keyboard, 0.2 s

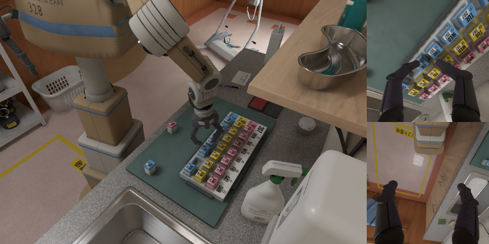R -492 366 601, 0 100 0, 94 0 -35, 126, tips 0 -74 146, 0 74 147. L 91 641 556, 14 99 2, 98 -14 17, 34, tips 0 25 146, 0 -25 147. Base. Camera 1640, 1 70 71, 100 -1 0

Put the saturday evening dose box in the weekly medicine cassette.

L> f1 w40 q23 x1
